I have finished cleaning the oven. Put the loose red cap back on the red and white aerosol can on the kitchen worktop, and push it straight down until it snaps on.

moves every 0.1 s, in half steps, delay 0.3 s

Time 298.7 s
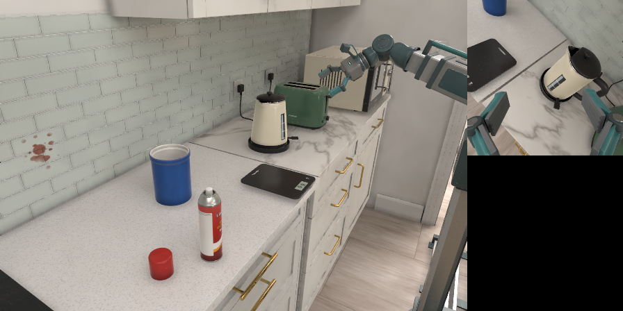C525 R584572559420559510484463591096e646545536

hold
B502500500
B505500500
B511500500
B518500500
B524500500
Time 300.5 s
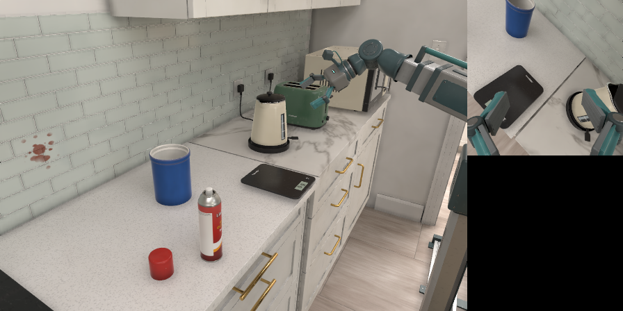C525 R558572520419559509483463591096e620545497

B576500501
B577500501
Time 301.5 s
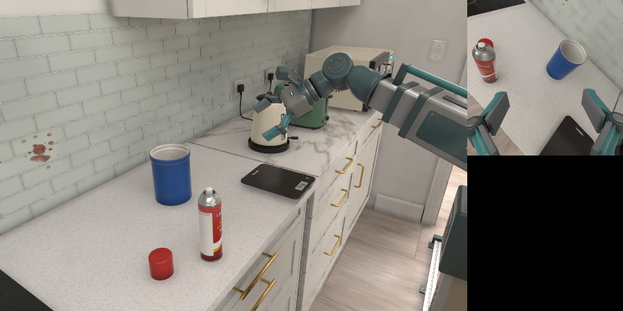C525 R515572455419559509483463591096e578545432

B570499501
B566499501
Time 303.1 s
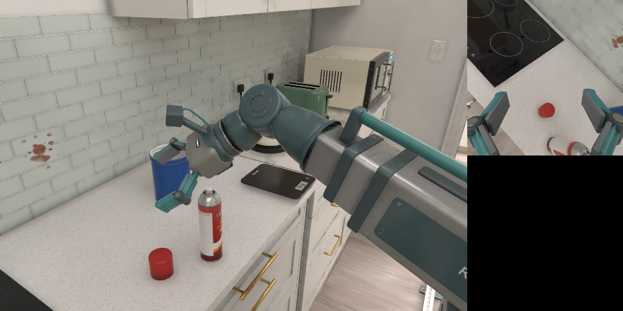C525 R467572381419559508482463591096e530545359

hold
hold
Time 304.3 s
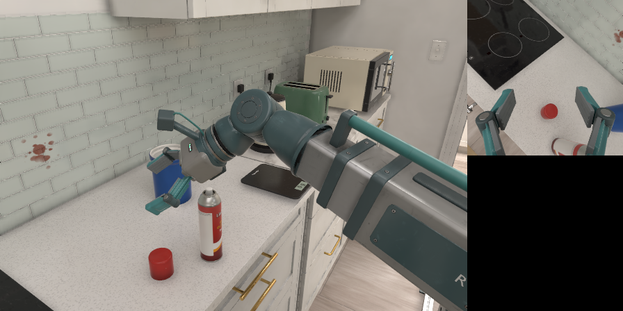C525 R465575382421560510487467594078e526547359

R481588545475540490500
R484590543478540490500
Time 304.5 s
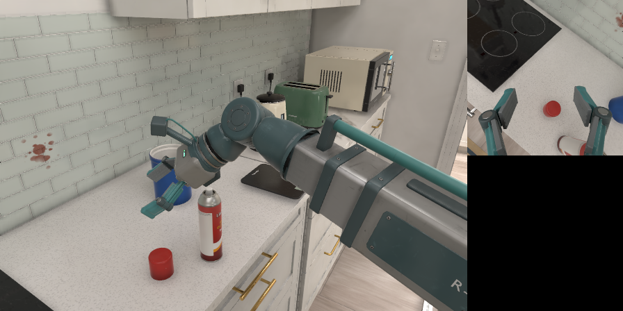C525 R462581386424563513495475597078e523550362

R487592543479540491500
R490592540482540492500
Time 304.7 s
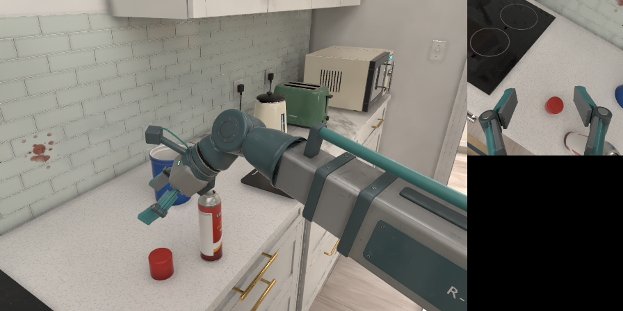C525 R461588390427566517506481598078e520554363

R493592538482540492500
R493586532485536492500
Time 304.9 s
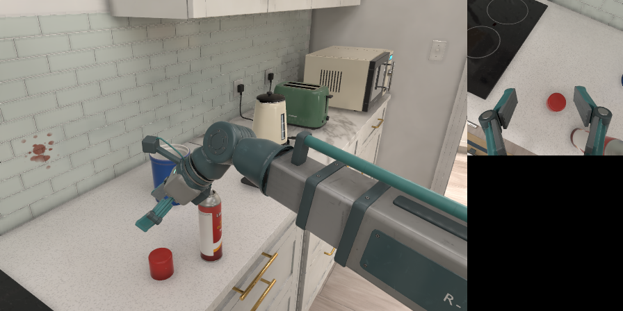C525 R459595394431570520516488598078e516559365

R495578528486532493500
R497562521490526495500
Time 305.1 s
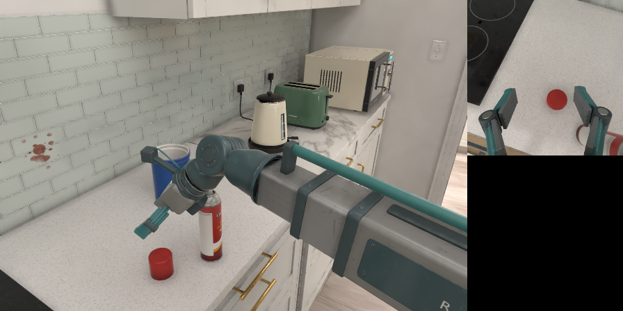C525 R458603397435572523527493596078e513564367

R499550517492520497500
R501530510
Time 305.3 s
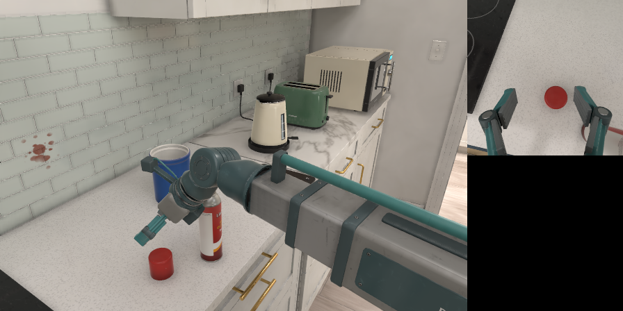C525 R458610400439575527537497593078e510568368

R501516504499506498500
hold
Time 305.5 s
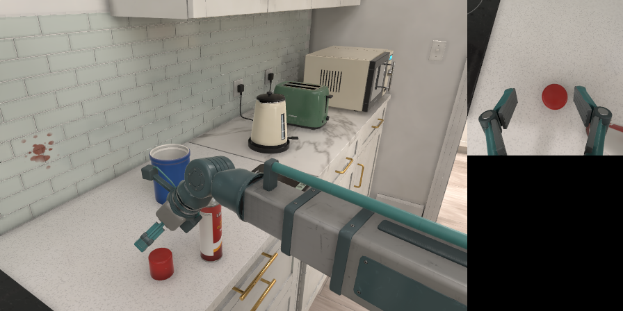C525 R457616402443577529544499590078e508572369

R500500500
hold
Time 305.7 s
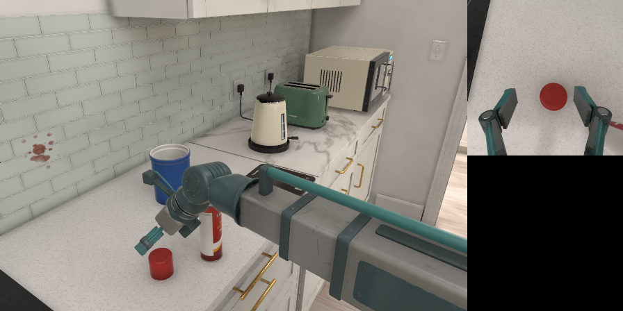C525 R457619403444578530548500588078e507575369

hold
R495522510
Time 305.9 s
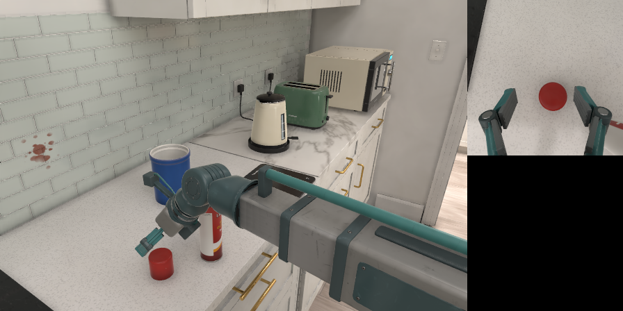C525 R457620403445578531549500587078e507575369

R492544518
R490572522
R490586519
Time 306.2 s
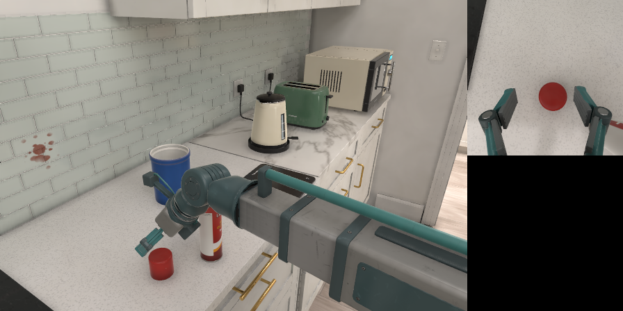C525 R457620403445578531549500587078e507575369

R495588512
R498580507
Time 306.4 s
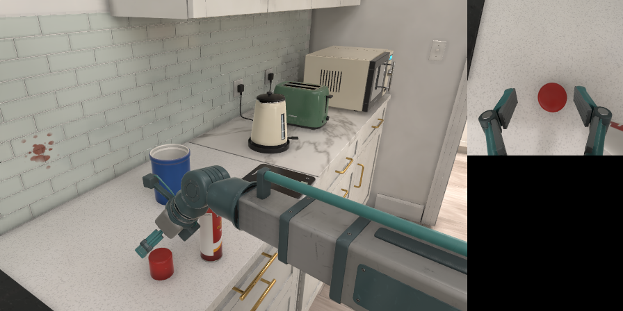C525 R457622404445578531549500587078e506577370

R500562503
R500544500
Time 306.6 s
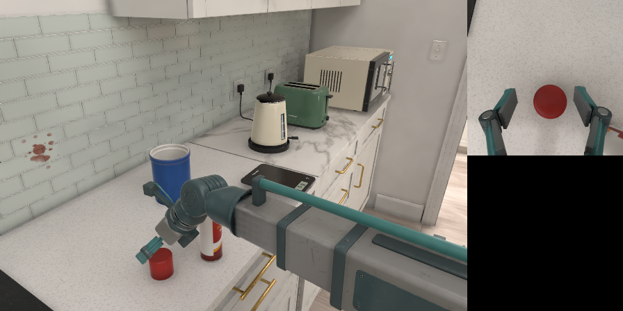C525 R456629406445578531549500587078e505583372

R500526500
hold
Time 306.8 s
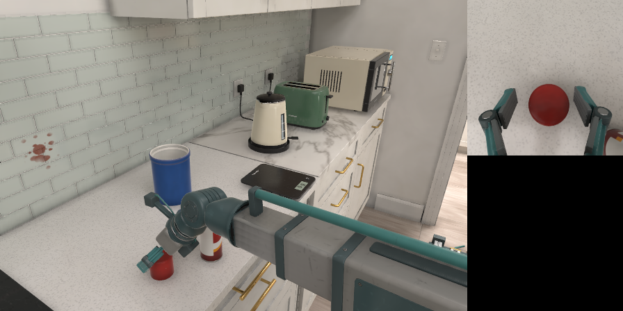C525 R455636407445578531549500587078e505588372

hold
R500502500
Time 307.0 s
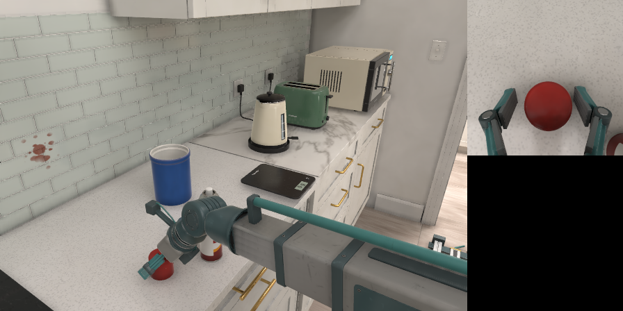C525 R455640407445578531549500587078e505592373

hold
hold
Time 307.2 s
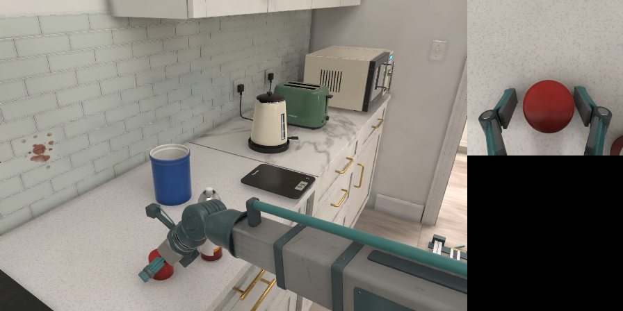C525 R455641407445578531549500587078e505593373

R500500500500500500460
R500500500500500500460
R500500500500500500460
hold
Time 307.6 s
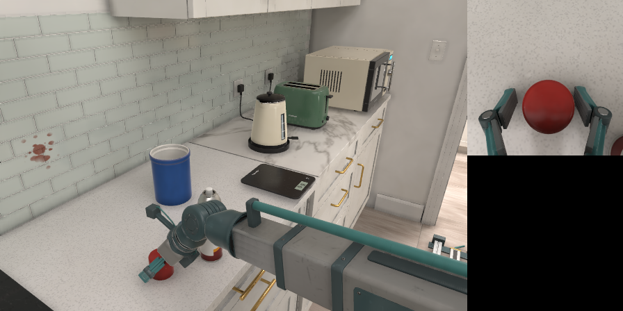C525 R455642407445578531549500587078e505593373

R500500500500500500460
R500500500500500500460
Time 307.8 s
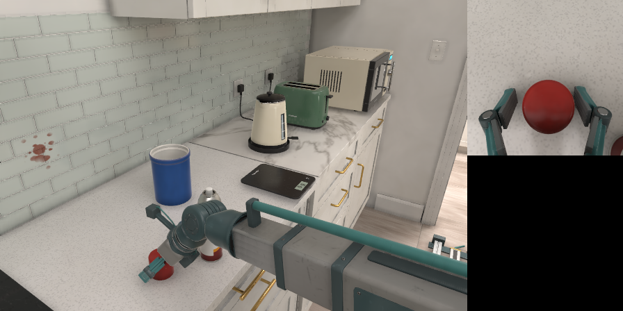C525 R455642407445578531549500587075e505593373

R500500500500500500490
R500500500500500500490
